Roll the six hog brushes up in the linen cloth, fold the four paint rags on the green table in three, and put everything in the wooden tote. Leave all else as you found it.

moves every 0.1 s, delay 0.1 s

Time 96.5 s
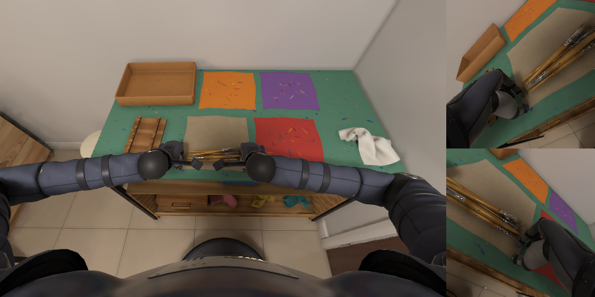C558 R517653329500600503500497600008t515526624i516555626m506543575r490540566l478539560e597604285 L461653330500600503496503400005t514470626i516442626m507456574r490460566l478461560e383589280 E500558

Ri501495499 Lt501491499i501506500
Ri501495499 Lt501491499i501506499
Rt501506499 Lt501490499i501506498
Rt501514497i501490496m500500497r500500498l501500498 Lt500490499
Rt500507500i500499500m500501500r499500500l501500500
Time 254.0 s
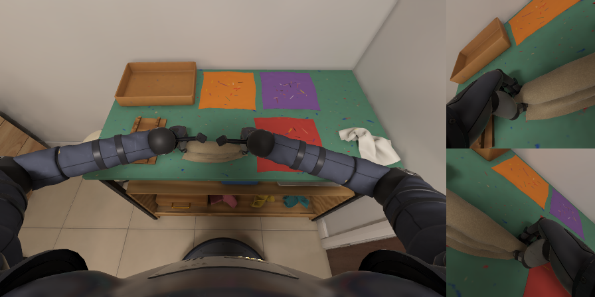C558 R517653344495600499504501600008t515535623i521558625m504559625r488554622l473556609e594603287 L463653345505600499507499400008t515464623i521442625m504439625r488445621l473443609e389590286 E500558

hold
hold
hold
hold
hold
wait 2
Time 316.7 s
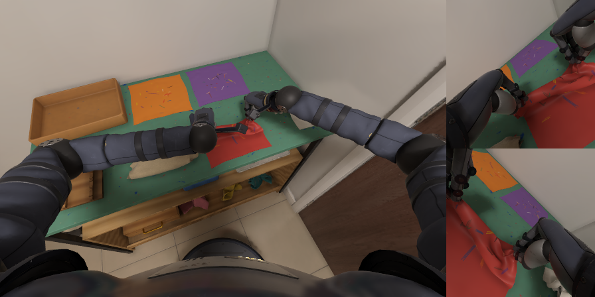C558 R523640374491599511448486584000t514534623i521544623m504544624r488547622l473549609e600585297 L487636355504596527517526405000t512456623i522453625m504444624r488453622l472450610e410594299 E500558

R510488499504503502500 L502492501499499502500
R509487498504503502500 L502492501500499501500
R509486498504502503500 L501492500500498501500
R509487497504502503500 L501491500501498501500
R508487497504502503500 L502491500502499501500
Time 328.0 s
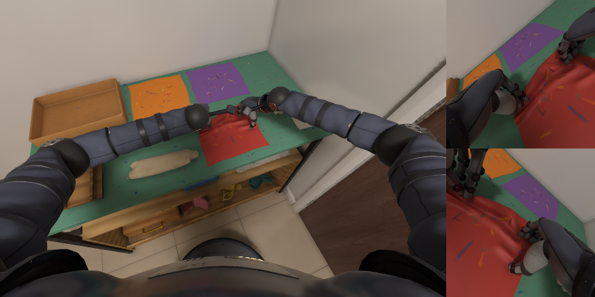C558 R521653379493600498452498588061t515508624i521582625m504587625r488585622l473583609e591585303 L484647367511599509519507402000t512456623i522453625m504444624r488453622l472450610e412594300 E500558

Ri500495500m500495500r500495500l500495500 L500500498
Rt500505500i500495500r500495500l500495500 L500500498
Ri500495500m500495500r500495500l500495500 L500500499
Rt500505500i500495500m500495500r500494500l500495500 L501500499
Ri500495500m500495500r500494500l500495500 L501500498
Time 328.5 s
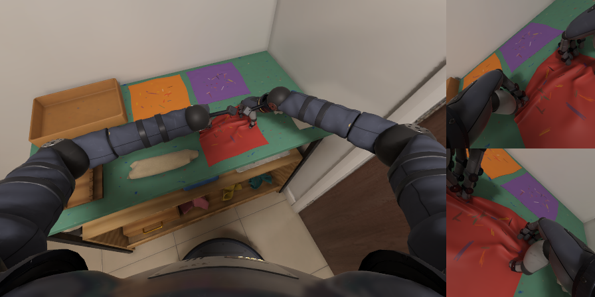C558 R521653379493600498452498588052t515513624i521575625m504584625r488578622l473576609e591585303 L484647367511599509519507402000t512456623i522453625m504444624r488453622l472450610e411594300 E500558

Rt500505500i500495500m500495500r500494500l500495500 L501500498
Rt500505500i500495500m500495500r500494499l500495500
Rt500505500i500495500m500495500r500494500l500495500 L501500499
Rt500505500i500495500m500495500r500494500l500495500 L501499498
Rt500506500i500495500m500494500r500495500l500495500 L501499498
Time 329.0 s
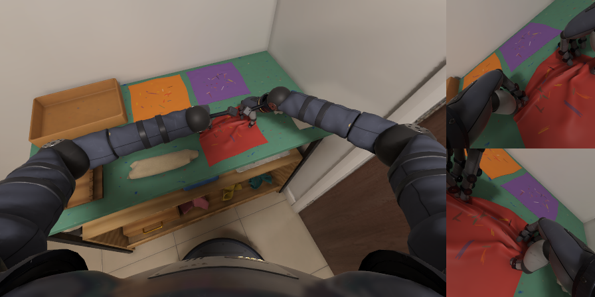C558 R521653379493600498452498588041t515518625i521567625m504580626r488569622l472568609e591585303 L484647366511599509519507402000t512456623i522453625m504443624r488453622l472450610e412594300 E500558

Rt500506500i500495500r500494500l500495500 L501500499
Rt500506500i500495500m500494500r500494500l500495500 L501500499
Rt500506500i500495500m500494500r500495500l500495500 L501500498
Rt500507500i500495500r500494500l500495500
Rt500507499i500495500m500493499r500494500l500495500 L500500499
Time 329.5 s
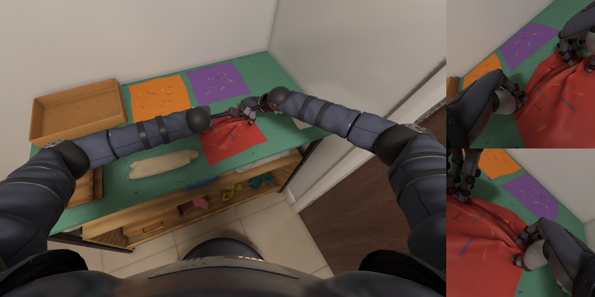C558 R521653379493600498452498588028t515524625i521560625m504576626r488560622l472560609e591585303 L485646365511599509519507402000t512456623i522453625m504443624r488453622l472450610e412595299 E500558

Rt500507499i500495500m500493499r500494500l500495500 L500500499
Rt500506500i500494500r500494500l500495500 L501500498
Ri500494500m500494500r500494500l500494500 L501500498
Rt500504500i500493499m500495500r500494500l501495500 L501500498
Rt500506500i500493498m500495500
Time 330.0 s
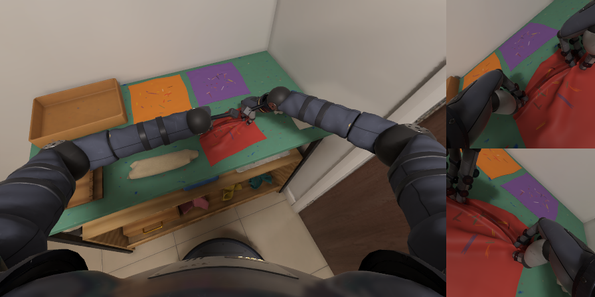C558 R521653379493600498452498588014t515532625i521554626m504569625r487551622l472553609e591585303 L485647364511599509519507402000t512456623i522453625m504443624r488453622l472450610e412595299 E500558

Rt500508499i500495498m500494499
Rt500503499m500494500l500499500
Ri499496499m500495500
Ri499497499m500495500
Rt501503499m501494499
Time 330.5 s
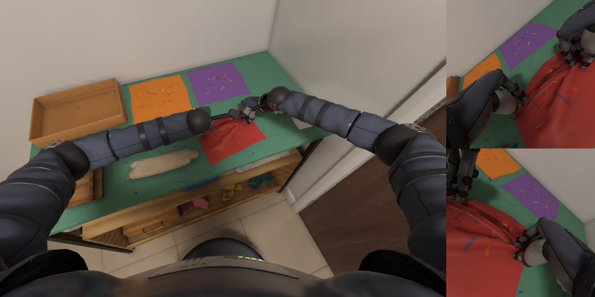C558 R521653379493600498452498588011t514532625i522553626m503562626r488547622l472549609e591585303 L485647364511599509519507402000t512456623i522453625m504443624r488453622l472450610e412595299 E500558

Rm501494499
Rt501507498i499495498m501498499r500502500l500502500
Rt501511497i499493498m500499499
Rt502515496i499491497m500498499
Rt502515496m500497499l500501500
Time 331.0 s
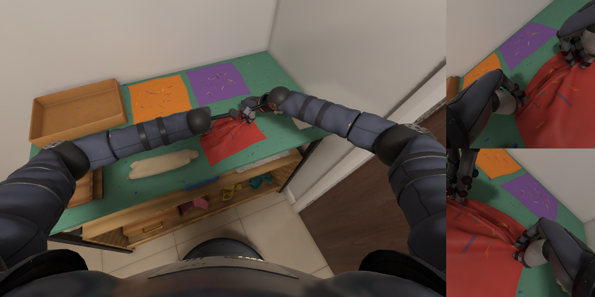C558 R521653379493600498452498588008t514534624i521553626m504560625r488548622l472550609e591585303 L485647364511599509519507402000t512456623i522453625m504443624r488453622l472450610e412595299 E500558

Rr500501500
Ri499492497
Rt502513496i499490496m500496499
Rt503522491i499485494m500494498
Rt504530486i498480491m500491496
hold
Rt504529486m501492497r500499500l500498500
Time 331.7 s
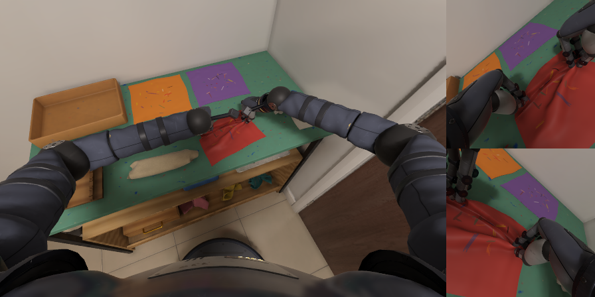C558 R521653379493600498452498588000t514540623i524551626m504557625r488548621l472551609e591585303 L485647364511599509519507402000t512456623i522453625m504443624r488453622l472450610e412595299 E500558

Ri496479490
hold
hold
R501501501m500494497
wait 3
R501499500
R501497500
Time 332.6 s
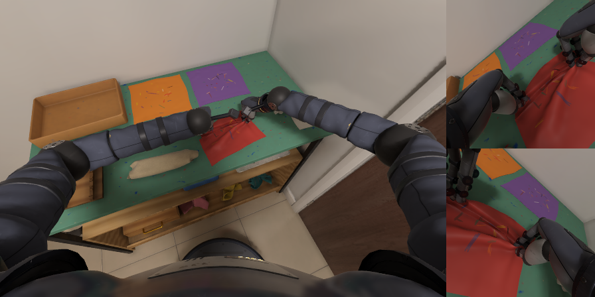C558 R521653379493600498452499588000t512542623i522552626m504555624r488547621l472549609e591585303 L485646364511599509519507402000t512456623i522453625m504443624r488453622l472450610e412595299 E500558

R501495500
R500494499
R500493499
R500493499501500501500
R500493499501500502500
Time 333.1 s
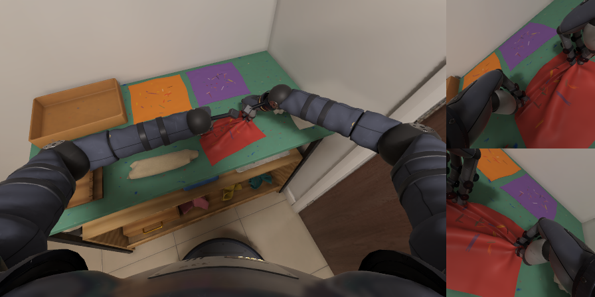C558 R522650378493600498452498588000t512542623i521553626m504555624r488547621l472549609e592584303 L485647364511599509519507402000t512456623i522453625m504443624r488453622l472450610e412595299 E500558

R500494498501500502500
R500495499501500502500
R500496499501500502500
R500496499501500502500
R500497499501500502500
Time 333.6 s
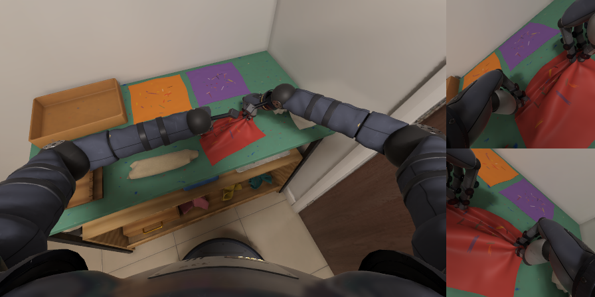C558 R521647378490599500452495588000t512542623i521553626m504555624r488547621l472549609e595583302 L485647364511599509519507402000t512456623i522453625m504443624r488453622l472450610e412595299 E500558

R500499499501500501500
hold
hold
hold
R500502501500500499500
R500505501499500499500
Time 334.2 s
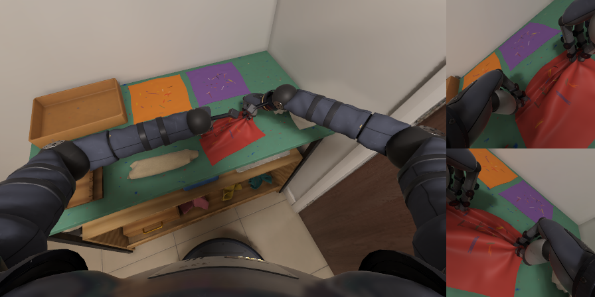C558 R521647377488599501452493587000t512542623i521553626m504555624r488547621l472549609e596584301 L485647364511599509519507402000t512456623i522453625m504443624r488453622l472450610e412595299 E500558

R500507501499500498500
R499508502499500498500
R499507502499500498500
R500506501499500498500
R500506501499500499500
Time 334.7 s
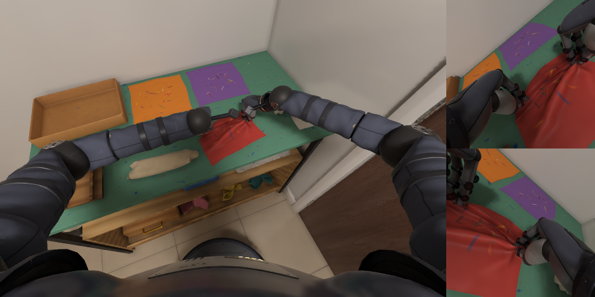C558 R521651378492600499452497588000t512542623i521553626m504555624r488547621l472549609e593585302 L485647364511599509519507402000t512456623i522453625m504443624r488453622l472450610e412595299 E500558

R499505501499500499500
R500504501
R501503501
hold
hold
hold
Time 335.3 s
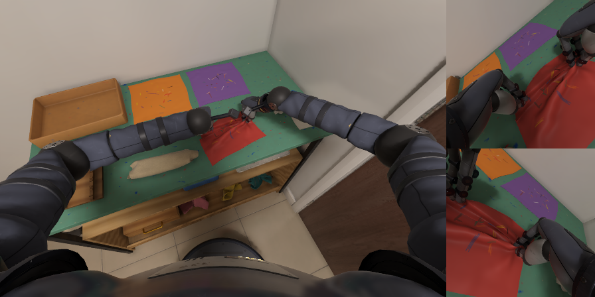C558 R521652379493600498452498588000t512542623i521553626m504555624r488546621l472549609e591585303 L485646364511599509519507402000t512456623i522453625m504443624r488453622l472450610e412595299 E500558

R500502501499500500500t505521490i498484493m500499499r499505502l498504501 L500500501
Rt503497500i500509501m500514502r498519504l496518503 L499500502
Rt503471502i500531501m500530502r498536502l497532502 L499500503
Rt503462502i500534499m500526502r499538500l501531500 L499500503
Rt501464501i500530498m500518500r502532497l502522497 L499500502
Rt500482499i499521495m500516498r503520496l501513497 L499500502
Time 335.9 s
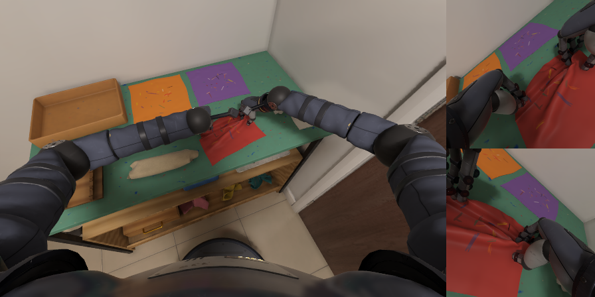C558 R521653379493600498452499588041t515521625i521575628m504579626r486574623l469578612e591585303 L485646365511599509519507402000t512456623i522453625m504443624r488453622l472450610e412595300 E500558

Rt500495499i500514496m499514498r503515497l502508497 L499500503
R500501501m499513499 L499500503m500501500l500501500
Ri500500501r499500501
Ri500494502m500503500r498494502 L499500501
Ri500493502m500501500r498493502 L499500502t504491497
